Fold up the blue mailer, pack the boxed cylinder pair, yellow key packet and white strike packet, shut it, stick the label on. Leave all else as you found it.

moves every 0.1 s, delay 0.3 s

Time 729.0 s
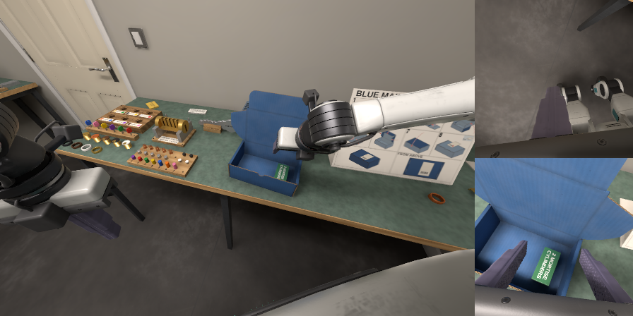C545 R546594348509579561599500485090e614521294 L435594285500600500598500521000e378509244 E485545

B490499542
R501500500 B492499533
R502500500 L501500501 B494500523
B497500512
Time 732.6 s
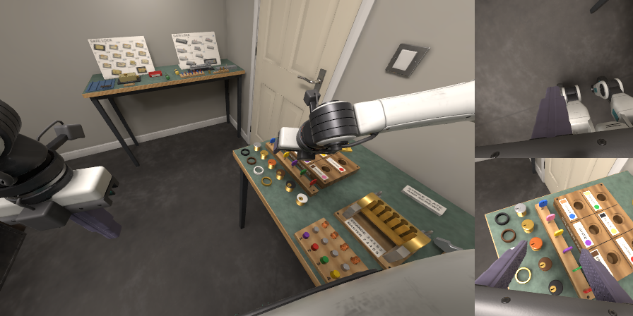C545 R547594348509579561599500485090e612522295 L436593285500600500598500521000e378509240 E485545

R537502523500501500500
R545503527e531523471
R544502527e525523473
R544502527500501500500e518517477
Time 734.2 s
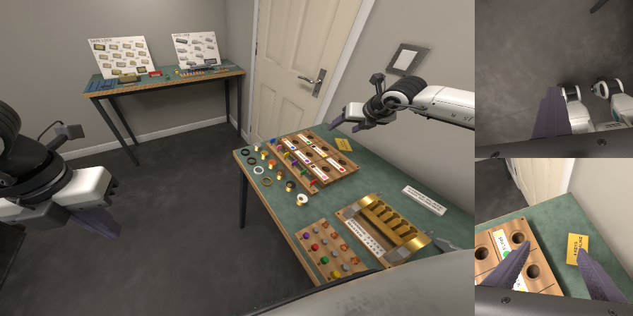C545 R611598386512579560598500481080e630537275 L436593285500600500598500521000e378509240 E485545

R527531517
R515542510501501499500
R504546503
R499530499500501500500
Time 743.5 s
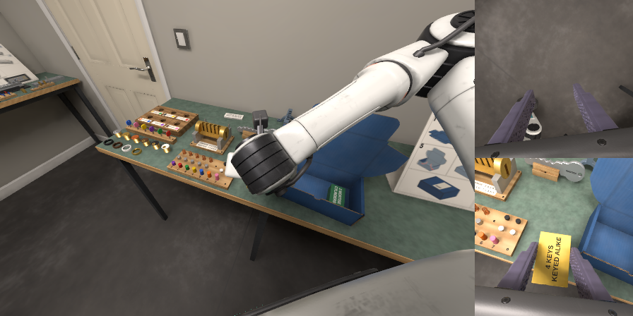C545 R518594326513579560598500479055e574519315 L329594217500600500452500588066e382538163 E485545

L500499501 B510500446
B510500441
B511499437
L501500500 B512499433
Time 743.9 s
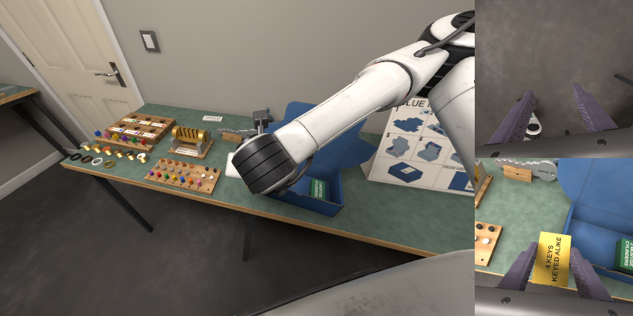C545 R518594326513579560598500479055e573519315 L329594218500600500452500588066e383538162 E485545

B513499429
B513499425
L500500500 B514499422
B514499420
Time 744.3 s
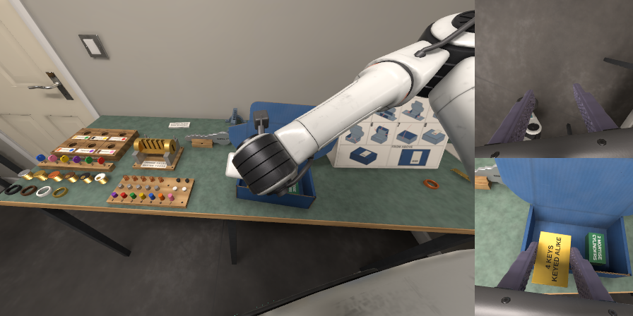C545 R518594326513579560598500479055e575519314 L329594218501600500452501588066e381538166 E485545

B514499419
B515499418
B515499417
R501500500 B515499417
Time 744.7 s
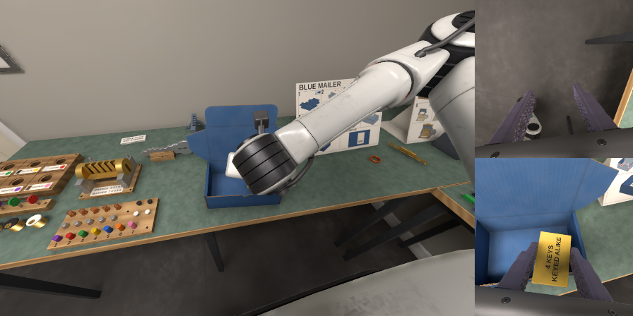C545 R518594326513579560598500479055e573519315 L329594218501600499452501588066e383538161 E485545

B515499417
B514499419
B514499420
B514499422
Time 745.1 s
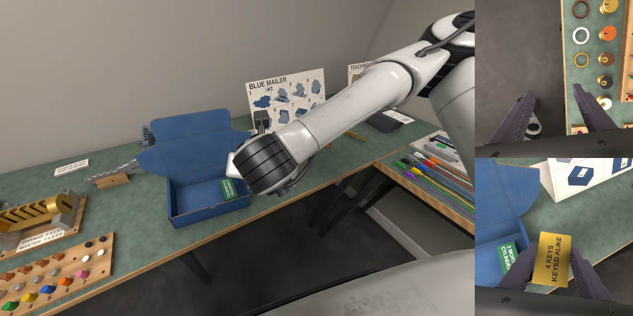C545 R518594326513579560598500479055e573519315 L329594218501600499452501588066e383538161 E485545

B514499425
B513499429
B512499432
B511499436
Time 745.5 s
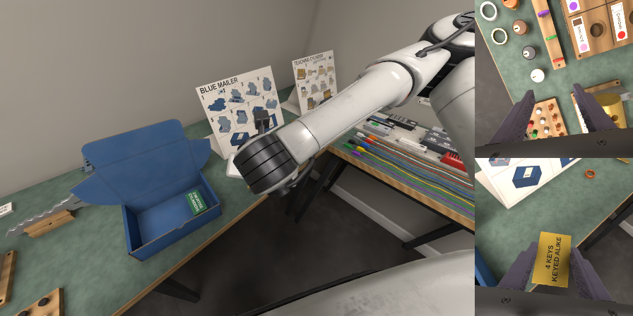C545 R519594326513579560598500479055e573519315 L329594218501600499452501588066e383538161 E485545

B510499440
R499500500 B510500445
L500500499 B509500451
B508500457
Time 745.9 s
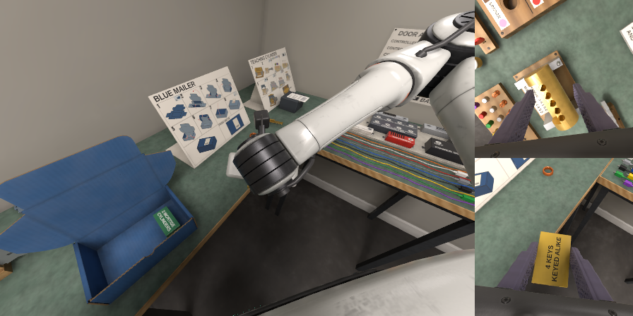C545 R518594326513579560598500479055e573519315 L329594218501600499452501588066e382538162 E485545

B507500463
R500499500 B505500469
L500500499 B504499475
B503500482
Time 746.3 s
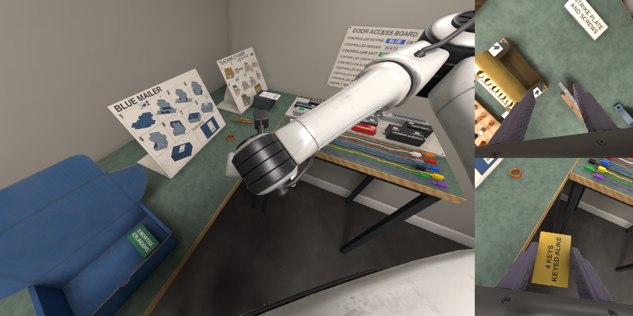C545 R518594326513579560598500479055e574519315 L329594218500600499452501588066e382538163 E485545

R500500500 B502500489
R499500500 L499500499 B501500495
hold
hold
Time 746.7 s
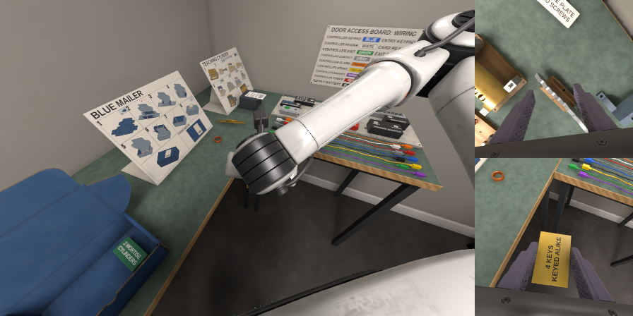C545 R518594326513579560598500479055e575519314 L329594217500600499452501588066e381538165 E485545

hold
hold
L482502492496494503500
L464504483492487506500
L457506480491485508500
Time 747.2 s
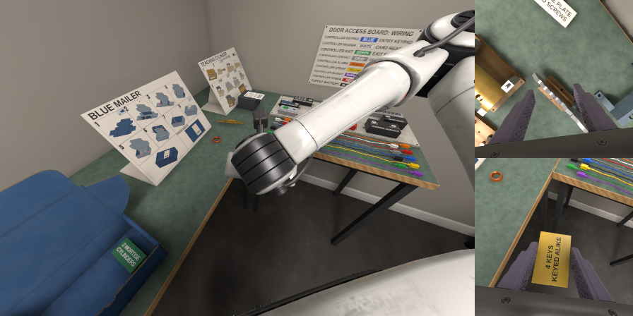C545 R518594326513579560598500479055e575519314 L329594217500600500452501588066e382538165 E485545

L456506481491485509500
L457505480491485509500e485503523
L457505480491485508500
L457507481491485508500
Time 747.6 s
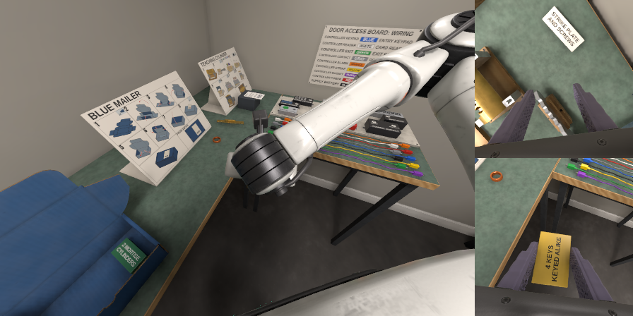C545 R518594326513579560598500479055e575519314 L317595212494599490439504579066e378536170 E485545

L458511482490485509500
L467523485490485509500
L478535490490485509500
L488542494490485509500
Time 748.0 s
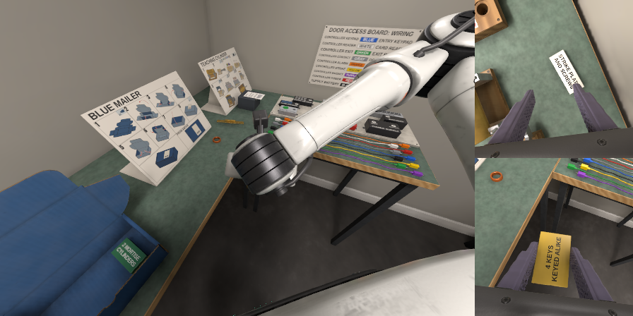C545 R518594326513579560598500479055e575519314 L298598203487596475422506563066e372538183 E485545

L495542498491486509500
L499526500495492506500
L500508500
hold
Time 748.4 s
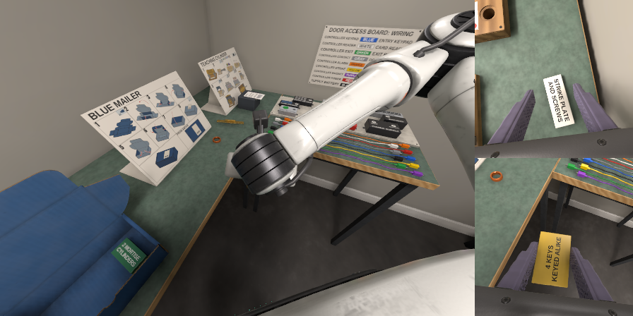C545 R518594326513579560598500479055e575519314 L288609199484590460411504545066e367542197 E485545

hold
L501512503500498500500
L502522504500497500500
L501518503500498500500
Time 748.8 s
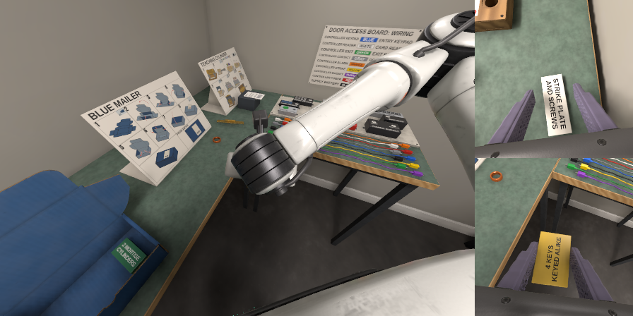C545 R518594326513579560598500479055e575519314 L287618199482586453406500535066e366544201 E485545

L500508501
hold
hold
L500500500500500500460
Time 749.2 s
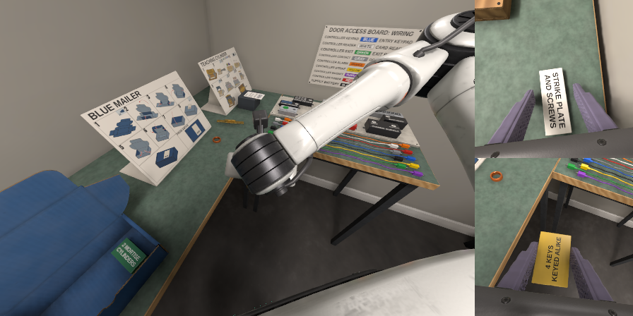C545 R518594326513579560598500479055e575519314 L288624200484586452406500533066e366547204 E485545

L500500500500500500460
L500500500500500500460
hold
L500500500500500500460
L500500500500500500460
hold
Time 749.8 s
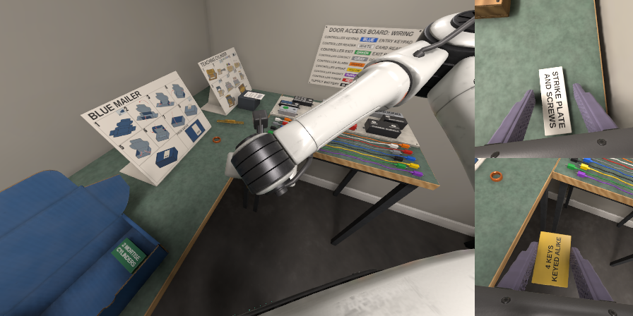C545 R518594326513579560598500479055e575519314 L288626200484587453405500532061e366547205 E485545

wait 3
L500481500502507498500
L500461500504515496500
L501453498505517495500
L501455500504517495500
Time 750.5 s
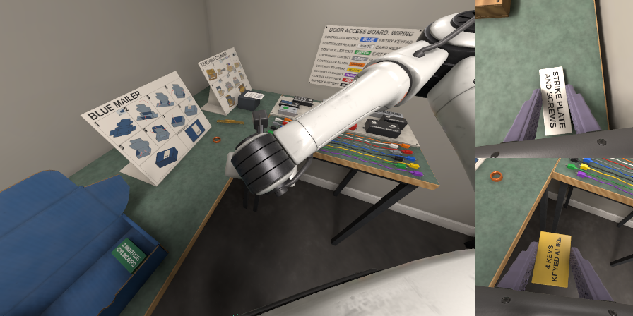C545 R518594326513579560598500479055e575519314 L288625200483587453406500534041e366547204 E485545

L505458503503517495500
L513461507503516496500e509495474
L524471512504516496500
L533484518504517495500
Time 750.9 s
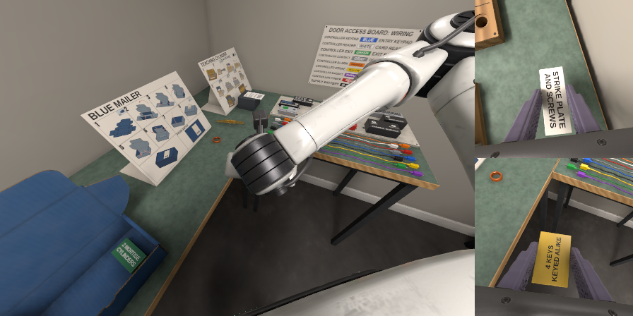C545 R518594326513579560598500479055e575519314 L288605200479591464418503557041e369539191 E485545

L538493521504517495500
L540496522504516494500
L541497522504516494500
L541498522504517494500e512502482
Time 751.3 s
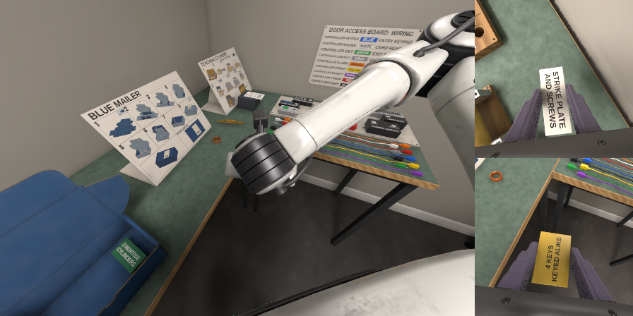C545 R518594326513579560598500479055e575519314 L300594206476594475436504576041e374536178 E485545

L540498522504517494500
L540498523505516494500
L541498523505516494500
L538497521504516495500e507504491
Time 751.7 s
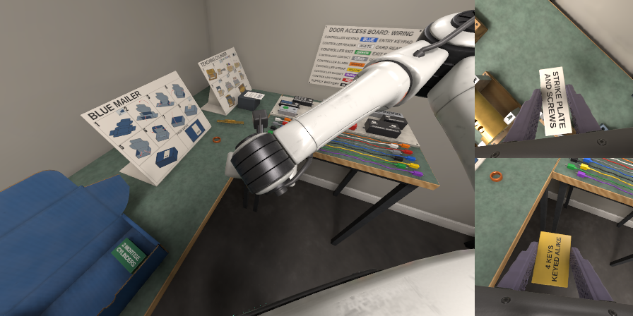C545 R518594326513579560598500479055e575519314 L318592215478596486458503590041e380535168 E485545

L523498513502510497500
L508501505501503498500
hold
hold
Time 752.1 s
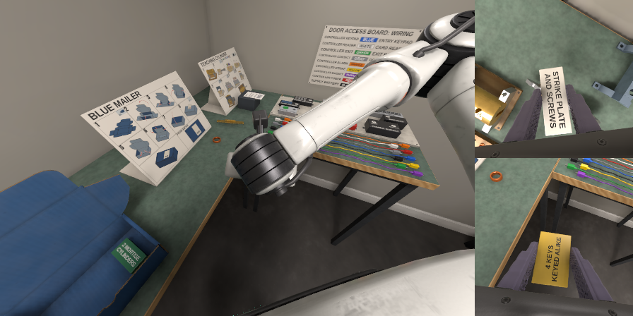C545 R518594326513579560598500479055e575519314 L334591224482598496480500598041e384536162 E485545

B500500501
B499500506
B497500515
B496500527
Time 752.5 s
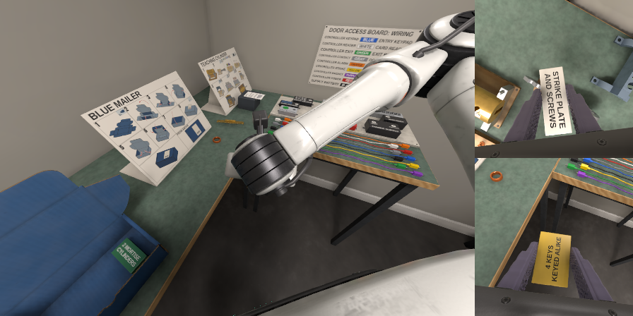C545 R518594326513579560598500479055e575519314 L335591224483598497481500598041e384537162 E485545

L500499498 B494500538
R499500500 B493500548
L500500499 B491499556
L500500499 B490499564
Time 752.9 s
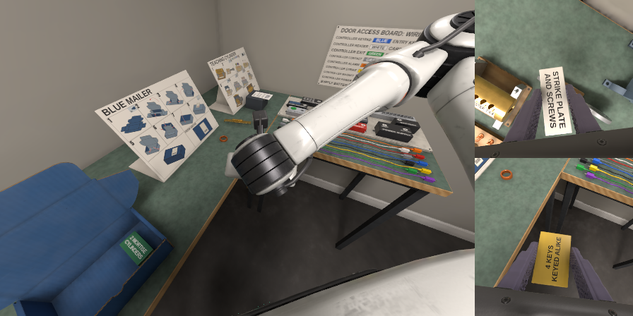C545 R518594326513579560598500479055e576519313 L335591224483598497481500598041e383537164 E485545

B489499570
R499499500 B489499573
L500500499 B489499576
B488500577
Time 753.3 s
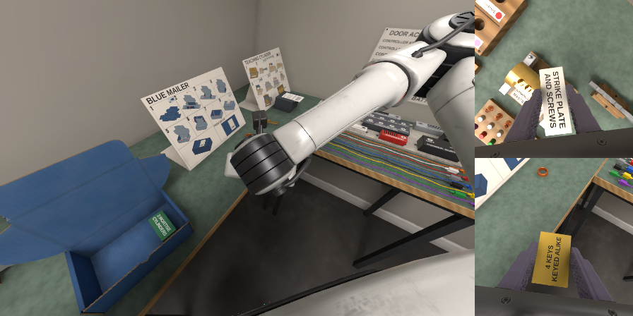C545 R518594326513579560598500479055e577519313 L335591224483598497481500598041e383537166 E485545

B488500576
B489499573
B490499569
B490499563
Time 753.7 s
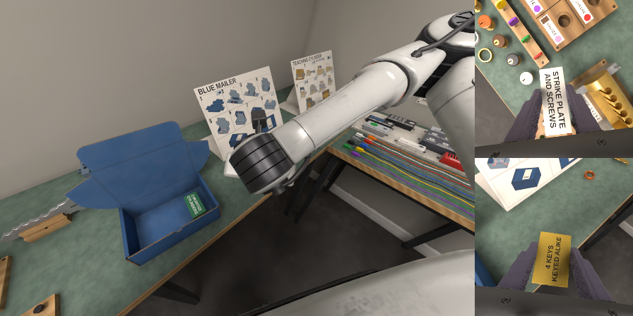C545 R518594326513579560598500479055e577519313 L335591223483598497481499598041e383536166 E485545

L500500501 B491499555
R501500499 B493500547
B495500538
L500500501 B496500527
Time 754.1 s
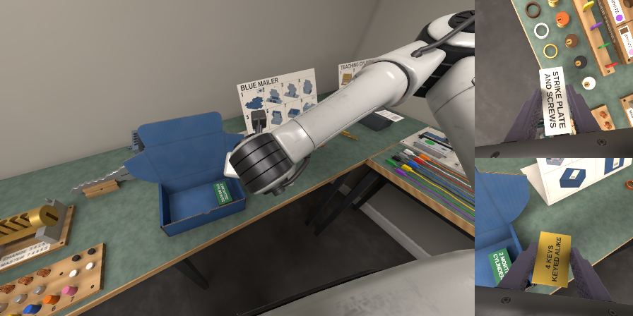C545 R518594326513579560598500479055e577519313 L335591224483599497481499598041e383537165 E485545

L500499501 B497500516
R501500500 L501499502
hold
L500500501
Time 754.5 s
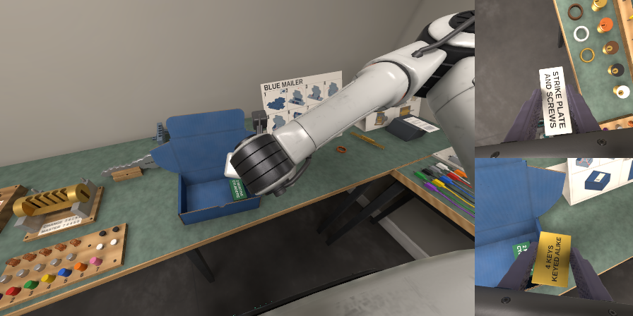C545 R518594326513579560598500479055e575519314 L335591224483599497481499598041e384537163 E485545

hold
hold
hold
R479504501500492500500
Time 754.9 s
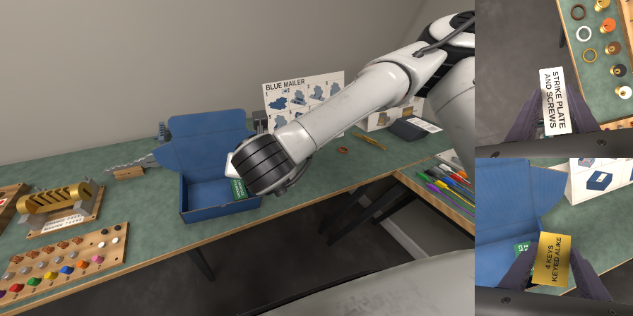C545 R518594326513579560598500479055e575519314 L335591224483598497481500598041e384536162 E485545

R459509502500484500500
R451511503500481500500
R451510503500481501500
R451510503500481501500
R455509502500482501500
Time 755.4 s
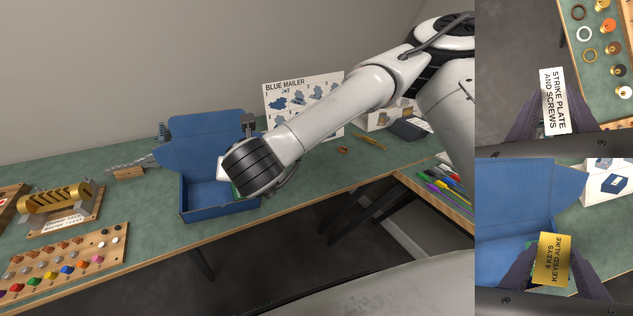C545 R509596326506579561600499490055e570520315 L335591224483598497481500598041e384536162 E485545

R472506501500488501500
hold
R499500500
hold
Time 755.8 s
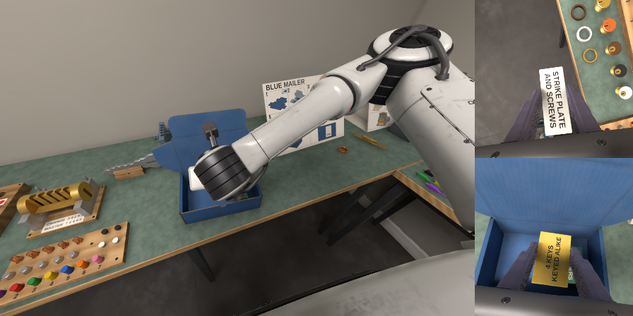C545 R488600328489579560598500518055e560523317 L335591224483598497481500598041e384536162 E485545

R500501500 L502500503500501500500
R502505501 L514501519501507501500
R504511502501501499500 L527501535502514503500
R504519502 L533501543502516504500
